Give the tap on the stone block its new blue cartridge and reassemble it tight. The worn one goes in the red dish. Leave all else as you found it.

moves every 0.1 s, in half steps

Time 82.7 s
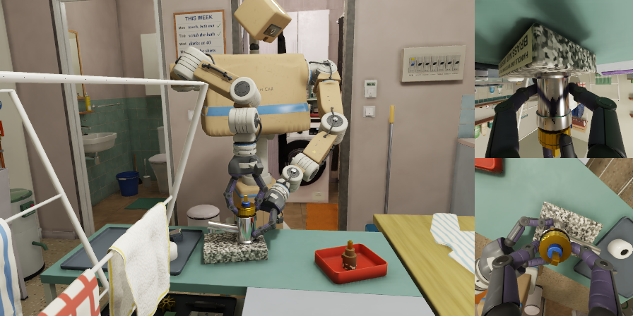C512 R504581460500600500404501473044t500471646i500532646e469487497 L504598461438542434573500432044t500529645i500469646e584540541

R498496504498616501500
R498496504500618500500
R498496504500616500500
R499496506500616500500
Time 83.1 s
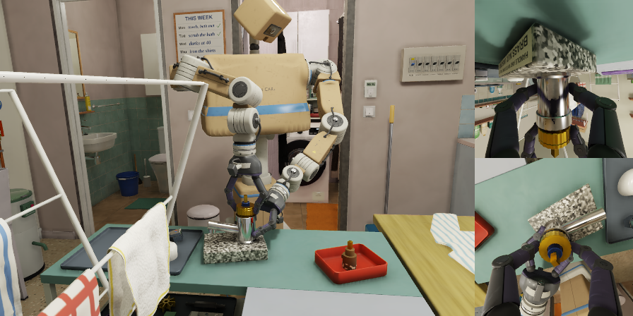C512 R504581460500600500417500555044t500471646i500532646e468491496 L504598461438542434573500432044t500529645i500469646e584540541

R497496507500618500500e504508502
R498496508500616500500e504498502
R500496507500618500500e507498500
R500496507500616500500e506500501
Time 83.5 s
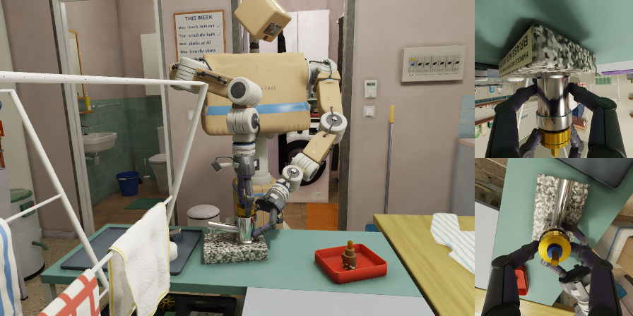C512 R503581460500600500490500599044t500471646i500531646e468492496 L504598461439542433574500432044t500529645i500469646e583539541

R501496509500618500500e504502502
R503496508502616499500e508502502
R503496508502614499500e508504502
R503496508500616500500e509504499
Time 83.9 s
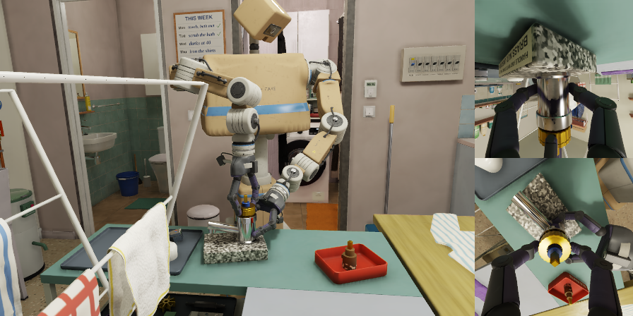C512 R503581460500600500570500572044t500471646i500531646e468492496 L504598461439542433574500432044t500529645i500469646e584540541

R503496508500616500500e506502501
R505496507500616500500e508500504
R503496505500610500500e509500503
R503496505500570500500
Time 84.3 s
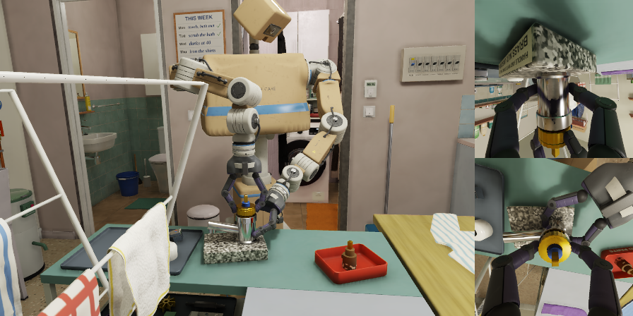C512 R503581461500600500600500495044t500471646i500531646e468492496 L504598461439542433574500432044t500529645i500469646e584540541

hold
R502496503500504500500
hold
hold
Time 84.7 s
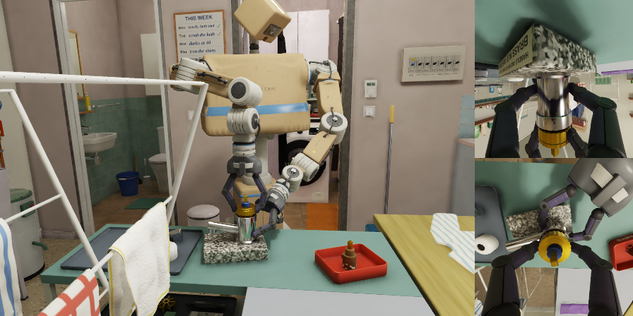C512 R503581461500600501599500483044t500471646i500531646e468492496 L504598461439542433574500432044t500529645i500469646e584540541

R502496506500538500500e504498502
R502496506500580500500
R503496505498596501500e508500502
R502496503498590501500 L507504503
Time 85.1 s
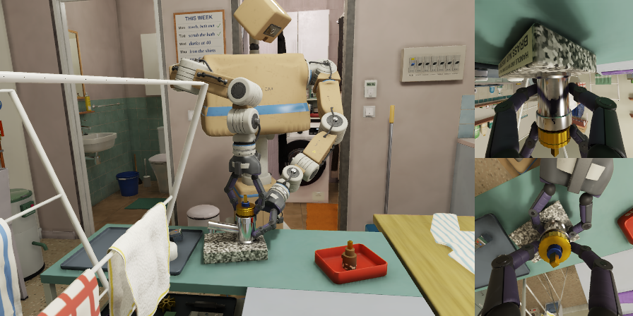C512 R504581461500600500580500440044t500471646i500531646e468492496 L504598461438542434573500432044t500529645i500469646e584539541

R501496504500556500500
R499496503500522500500e506498501
hold
hold
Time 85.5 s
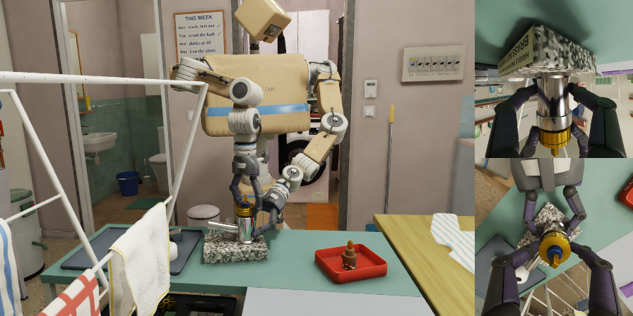C512 R504581461500600500563500423043t500471645i500531646e468492496 L504598461438542434573500432044t500529645i500469646e584540540

R498496501500542500500
R500496500500582500500e509506503
R500496500498600501500
R497496499498594501500
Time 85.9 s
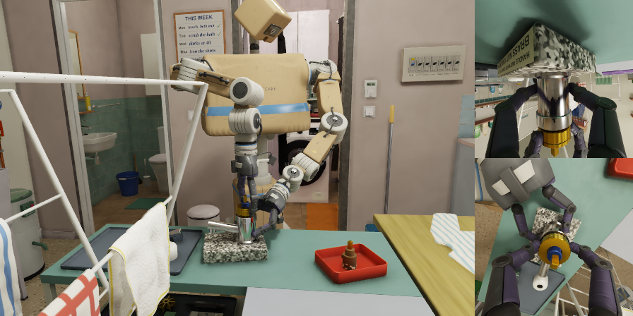C512 R505581461500600500522500402043t500472645i500531646e469493496 L504598461438542434573500432044t500529645i500469646e583539540

R493496500500562500500
hold
R485496503499508503500
hold
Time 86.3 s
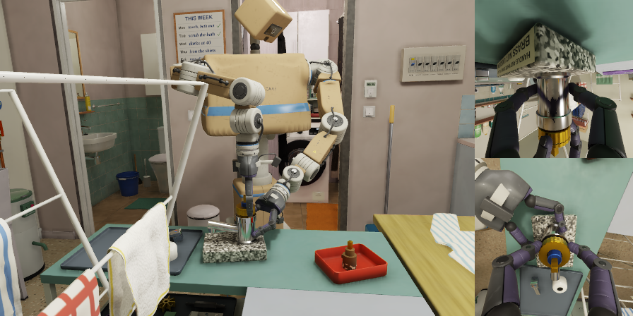C512 R506581461501600500497500400039t500473645i500529646e470494497 L504598461438542434573501431044t500529645i500469646e583539540

hold
Rt500523492i500465485
R483494504t500508498i500487497
Rt500499500i500501500
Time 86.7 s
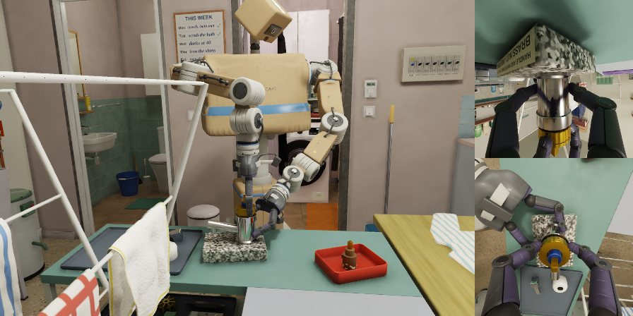C512 R506581461501600500496500400042t500472645i500531647e469494497 L504598461437542434573501431044t500529645i500469646e583539540

R483496504499496503500t500497500i500503500
R488496503499456503500t500496500i500504500
R492498503500414500500t500491500i500508500
R495498503500394500500t500491500
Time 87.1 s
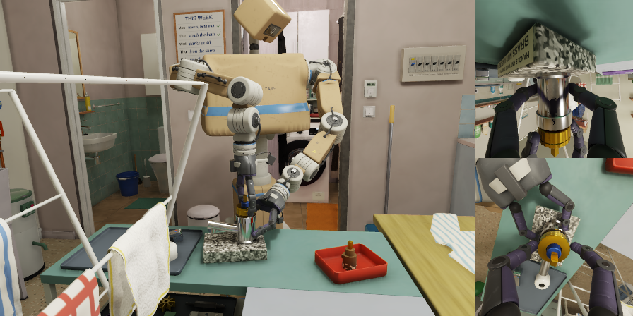C512 R504581461500600500537500407056t500464645i500537647e468493496 L504599461438542434573500432044t500529645i500469646e584539540

R496498505500396500500i500504500e500480500
R498498504500434500500t500498501
R499498503500478500500
R501498504500496500500
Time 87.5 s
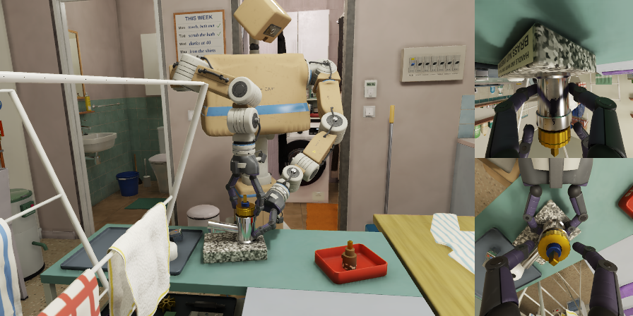C512 R503581461500600500571500429063t500460646i500539647e468490496 L504599461438542434573501432044t500529645i500469646e584540540

hold
hold
Rt500505500i500495500
R501496502
Rt500505500i500495500
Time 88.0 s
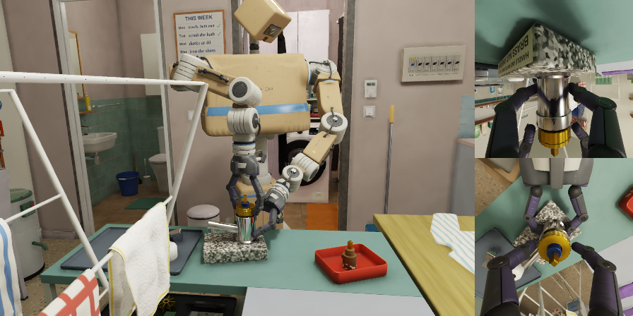C512 R503581461500600500571500429056t500463646i500536647e468490496 L504599461438542434573501432044t500529645i500469646e584540540

Rt500505500i500495500
R499498503t500505500i500495500
Rt500506500i500495500
Rt500506499i500492499
Rt500518495i500474492
Rt500530489i500458482
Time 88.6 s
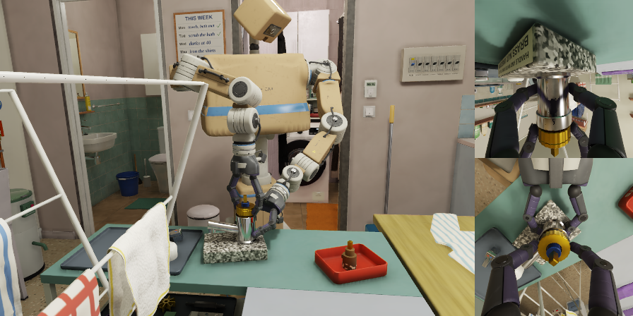C512 R504581461500600500571500429045t500469646i500531647e468490496 L504599461438542434573501432044t500529645i500469646e584540541

Rt500533486i500454477
Rt500534486i500453477
hold
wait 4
R499496503500506500500
